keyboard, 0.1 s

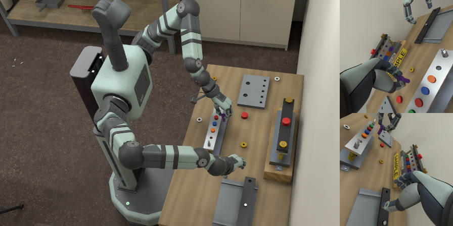R 77 1305 717, 0 100 0, 72 0 69, 58, tips 13 4 105, 17 74 105, 3 75 106, -10 75 102. L 66 1288 975, 1 100 0, -85 1 52, 13, tips 12 -26 104, 19 -51 105, 5 -52 105, -8 -36 48. Base. Camera 1461, -10 78 61, 99 13 0

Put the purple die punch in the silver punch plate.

L> a14 f1 s15 x13
